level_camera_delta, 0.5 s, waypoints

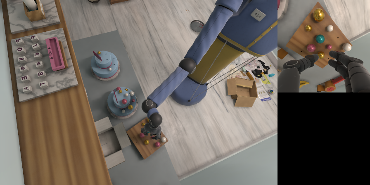R 166 1102 63, 2 96 -26, 97 -9 -23, 31, tips 0 -27 177, 15 26 178, -15 26 178. Base. Camera 1262, 7 94 33, 100 -7 0

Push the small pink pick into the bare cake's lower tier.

R527532495502493500499t500500500i500500500m500500500 B500500500
